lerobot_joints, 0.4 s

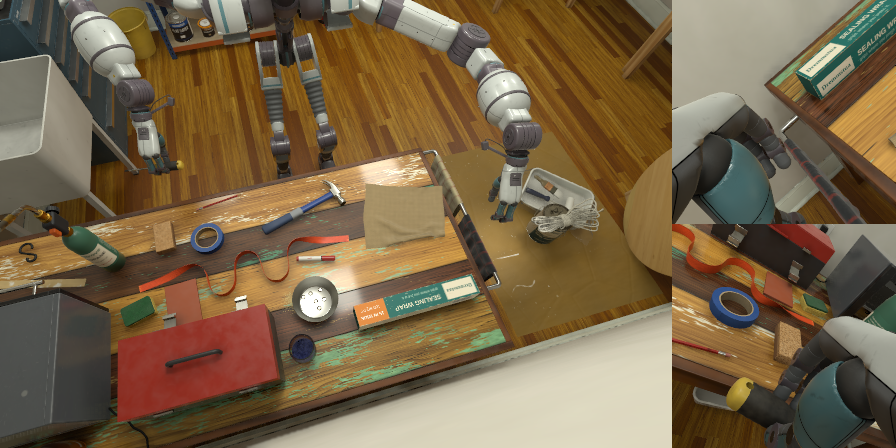R joints 80 117 -76 138 43 -33 63, 439 -532 124, 5 -1 -100, 98 -18 5, 24, tips 22 34 153, 30 80 155, 6 77 154. L joints 90 61 -53 73 77 -57 -6, 868 551 121, 2 -1 -100, -98 21 -2, 50, tips 21 -23 153, 30 -93 154, 6 -93 155. Torso joints 387. Base. Camera 1324 -111 1192, -43 10 -90, 23 97 0
{"right_j1.pos": 79.8, "right_j2.pos": 117.4, "right_j3.pos": -76.4, "right_j4.pos": 137.5, "right_j5.pos": 43.5, "right_j6.pos": -33.4, "right_j7.pos": 63.4, "right_grip.pos": 20, "right_thumb_x.pos": 22.4, "right_thumb_y.pos": 33.9, "right_thumb_z.pos": 153.3, "right_index_x.pos": 30.0, "right_index_y.pos": 79.6, "right_index_z.pos": 154.8, "right_middle_x.pos": 5.8, "right_middle_y.pos": 77.0, "right_middle_z.pos": 154.0, "left_j1.pos": 90.1, "left_j2.pos": 61.1, "left_j3.pos": -53.1, "left_j4.pos": 73.4, "left_j5.pos": 77.3, "left_j6.pos": -56.6, "left_j7.pos": -5.9, "left_grip.pos": 42, "left_thumb_x.pos": 21.1, "left_thumb_y.pos": -22.6, "left_thumb_z.pos": 152.9, "left_index_x.pos": 29.5, "left_index_y.pos": -93.1, "left_index_z.pos": 154.4, "left_middle_x.pos": 6.0, "left_middle_y.pos": -93.3, "left_middle_z.pos": 154.6, "t1.pos": 386.5, "forward.pos": 0.0, "left.pos": 0.0, "turn_left.pos": 0.0}

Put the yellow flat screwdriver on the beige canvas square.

{"right_j1.pos": 79.8, "right_j2.pos": 117.4, "right_j3.pos": -76.3, "right_j4.pos": 137.6, "right_j5.pos": 43.5, "right_j6.pos": -33.5, "right_j7.pos": 63.4, "right_grip.pos": 8, "right_thumb_x.pos": 25.5, "right_thumb_y.pos": 57.2, "right_thumb_z.pos": 146.9, "right_index_x.pos": 29.4, "right_index_y.pos": 62.8, "right_index_z.pos": 149.6, "right_middle_x.pos": 5.9, "right_middle_y.pos": 70.0, "right_middle_z.pos": 151.2, "left_j1.pos": 90.1, "left_j2.pos": 61.2, "left_j3.pos": -53.1, "left_j4.pos": 73.5, "left_j5.pos": 77.3, "left_j6.pos": -56.6, "left_j7.pos": -5.8, "left_grip.pos": 42, "left_thumb_x.pos": 21.4, "left_thumb_y.pos": -22.3, "left_thumb_z.pos": 152.9, "left_index_x.pos": 29.5, "left_index_y.pos": -92.6, "left_index_z.pos": 154.3, "left_middle_x.pos": 6.0, "left_middle_y.pos": -92.6, "left_middle_z.pos": 154.5, "t1.pos": 386.5, "forward.pos": -14.6, "left.pos": 71.1, "turn_left.pos": -1.7}
